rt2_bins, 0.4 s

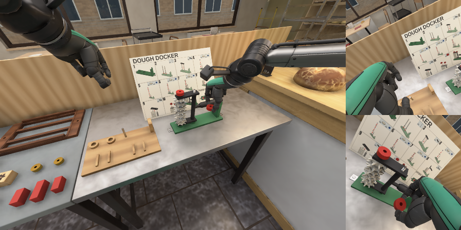R 614 -51 137, -1 1 -100, 92 40 0, 14, tips 15 27 124, 16 67 125, 7 44 63, -10 42 56, -22 42 51. L 496 243 280, 13 -23 -97, -87 -50 0, 25, tips 16 -19 106, 16 -75 108, 7 -44 74, -10 -40 66, -21 -40 59. Base. Head 10 24. Camera 212 16 418, 75 16 -64, 17 -98 -5

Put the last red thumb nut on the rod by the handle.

0 145 148 190 128 127 130 255 128 128 128 128 128 128 128 128 128 128 128 128 128 128 128 128 128 128 128 128 128 189 128 128 128 128 128 128 128 128 128 128 128 128 128 128 128 128 128 128 128 128
